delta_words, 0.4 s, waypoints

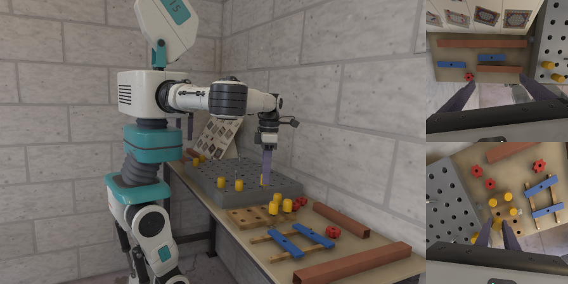R 190 298 887, 0 100 0, -12 0 -99, 29. L -154 266 1494, -1 100 0, 54 0 -84, 128. Base. Camera 424, 1 19 98, 100 -3 0

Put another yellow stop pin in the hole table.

R left 7 up 38 away 80 tipaway 0 close 29 L right 0 B500500500
